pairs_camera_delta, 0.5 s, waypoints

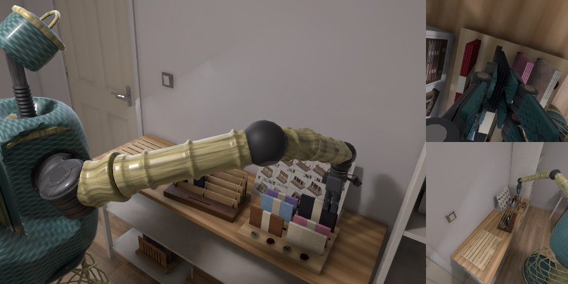R 459 248 1251, -3 89 45, -56 36 -75, 12. Base. Camera 1744, 3 -89 -45

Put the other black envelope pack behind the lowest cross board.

position x=-45 y=-90 z=-18 rotation rx=+0.2 ry=-0.5 rz=-0.3 grip=-12 | base forward=+0 left=+0 turn_left=+0.0
